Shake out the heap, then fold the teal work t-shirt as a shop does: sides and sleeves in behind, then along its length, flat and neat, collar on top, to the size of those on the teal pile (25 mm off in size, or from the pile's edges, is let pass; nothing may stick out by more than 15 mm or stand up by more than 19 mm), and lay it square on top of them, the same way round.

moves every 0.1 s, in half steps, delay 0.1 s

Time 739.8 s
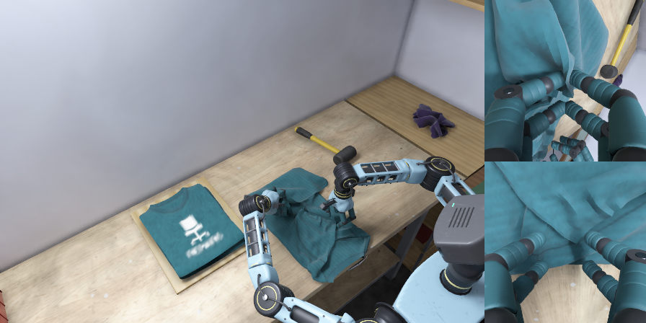C545 R574776453501600499451501587038t519473631i519527631m481527631r481472631e650728457 L524771471548562562519424562000t519509629i519494628m481495627r481505627e512747362

R500500500
hold
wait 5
R501502497500498500500
R502508499500496500500
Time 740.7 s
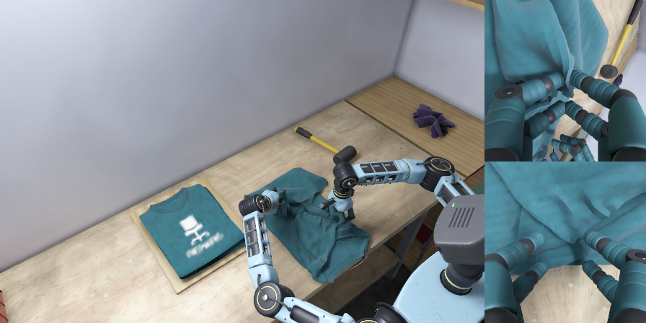C545 R574776453500600500451500587038t519473631i519527631m481527631r481472631e650728457 L524771471548562562519424562000t519509629i519494628m481495627r481505627e512747362

R502516499500492500500
R504522500500490500500
R505526502500488500500
R507526501500488500500
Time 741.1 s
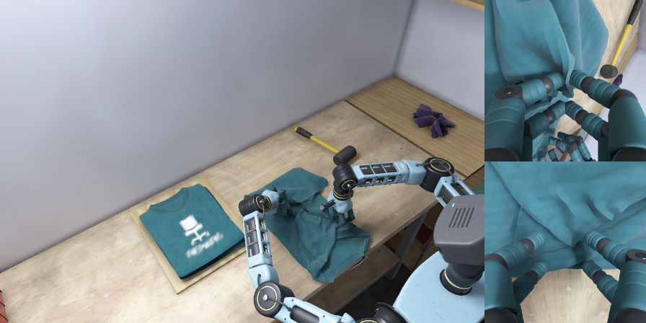C545 R574779453501600500447500585038t519473631i519527631m481527631r481472631e650729457 L524771471548562562519424562000t519509629i519494628m481495627r481505627e512747362

R507526501500488500500
R507524501
R505522502501494502500
R505520502
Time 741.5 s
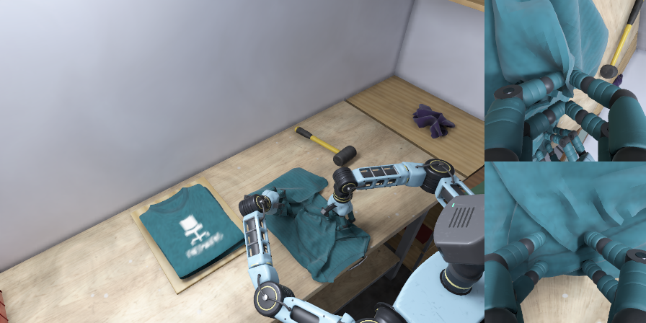C545 R575783454501600500442501581038t519473631i519527631m481527631r481472631e651731457 L524771471548562562519424562000t519509629i519494628m481495627r481505627e512747362

R508518503
R508516503
R508512503
R505508502
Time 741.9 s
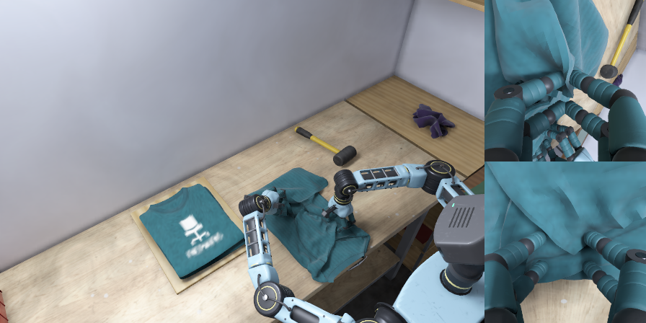C545 R576786454500600500441500581038t519473631i519527631m481528631r481472631e652732457 L524771471548562562519424562000t519509629i519494628m481495627r481505627e512747362

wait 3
Rt500499500
hold
Ri500501501
hold
hold
R504494498r500500499
R504484500
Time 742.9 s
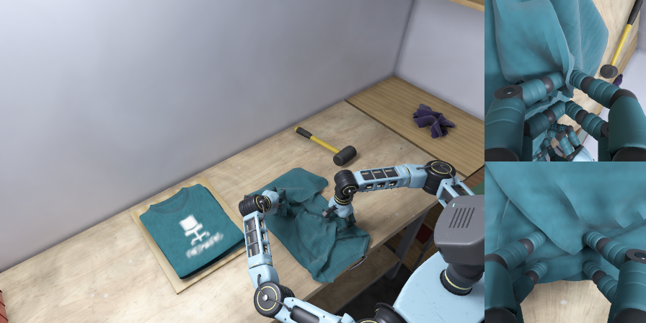C545 R576787455500600500441500581039t519472631i519527631m481527631r481472631e653733457 L524771471548562562519424562000t519509629i519494628m481495627r481505627e512747362

R506464499499502498500i500501500
R507446501499504498500
R511440504500512500500
R515446509498524501500r500500501
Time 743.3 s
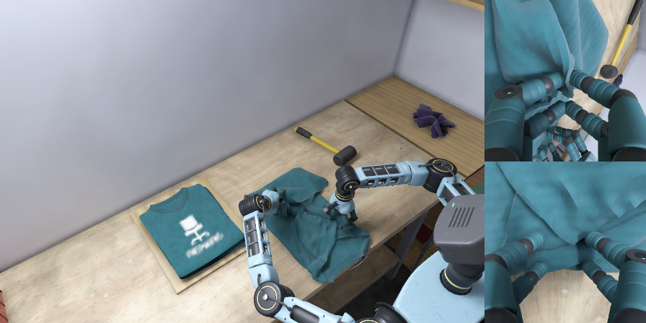C545 R577781455500600500442500581040t519472631i519528631m481527631r481472630e653731457 L524771471548562562519424562000t519509629i519494628m481495627r481505627e512747362

R517456514496532502500i500499500
R520462519496538502500t500501500i500498500m500499500
R522468525496540502500i500499500m500499500
R523472527496540502500m500499500
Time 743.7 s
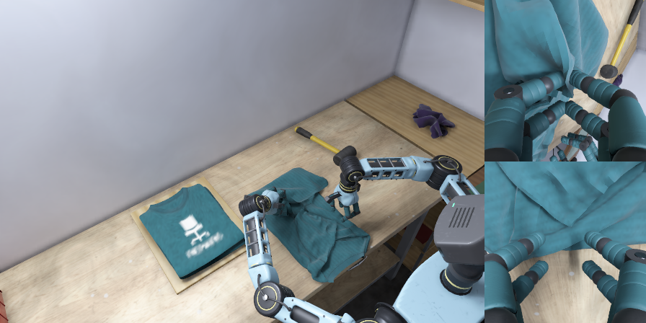C545 R580774457499600498458501591039t519472631i519527631m481527631r481472631e656728458 L524771471548562562519424562000t519509629i519494628m481495627r481505627e512747362

R524476529496540502500m500501500
R525480530497540503500m500500501r500501500e525490502
R526484532497542503500m500500501e525488502
R525488530497542503500m500499500
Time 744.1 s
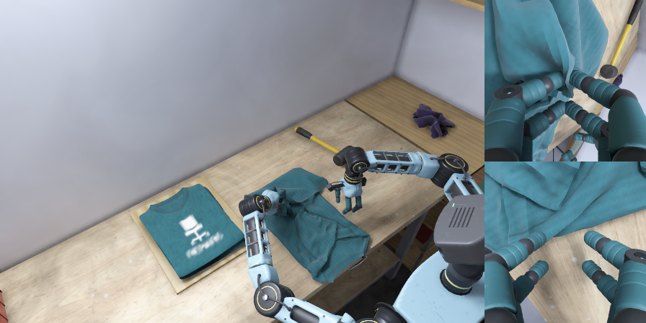C545 R583770463497600496480503598038t519473631i519527631m481527631r481473631e660726458 L524771471548562562519424562000t519509629i519494628m481495627r481505627e512747362

R522492529496540502500
R520494528496540502500t500501500i500499500
R519496527496540500500
R517498527496540500500
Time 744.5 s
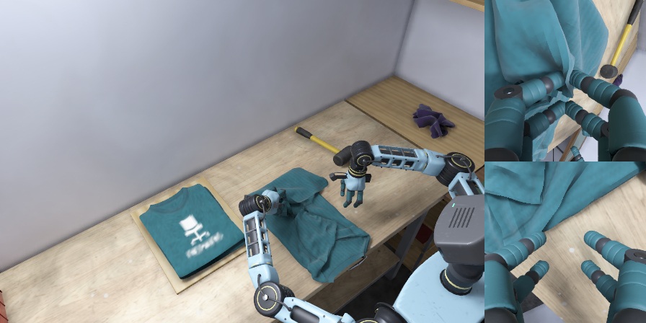C545 R587768468494600495504505600038t519473631i519527631m481526631r481473631e664725458 L524771471548562562519424562000t519509629i519494628m481495627r481505627e512747362

R516500526496540500500
R514500526496540500500r500501500
R514500526496540502500
R513498527496540502500
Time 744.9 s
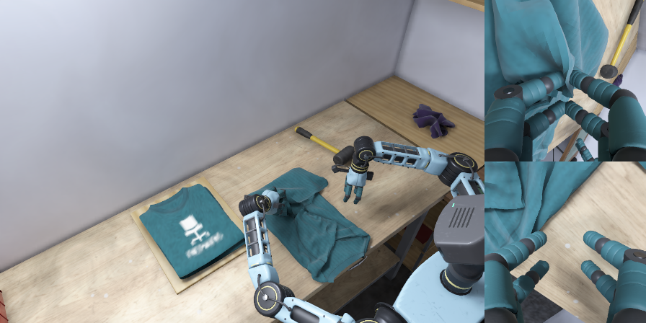C545 R590769472493600493527508596037t519474631i519526631m481526631r481473631e667725458 L524771471548562562519424562000t519509629i519494628m481495627r481505627e512747362

R513498527496540502500
R510498526496540500500t500501500i500499500m500499500
R508500523497536499500
R507500519497528499500
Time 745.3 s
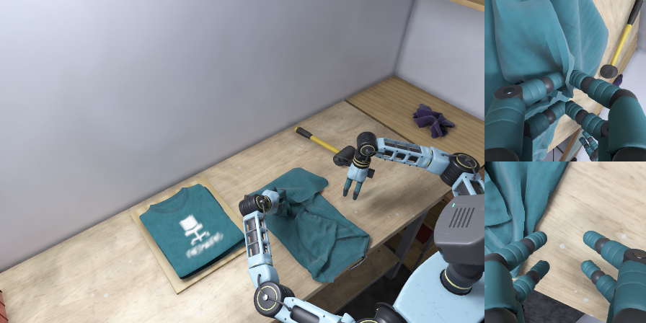C545 R591768477491599492548511587036t519474631i519526631m481526631r481474631e668726458 L524771471548562562519424562000t519509629i519494628m481495627r481505627e512747362

R506500513498520501500
R503498507500514500500
R503498503500508500500
hold
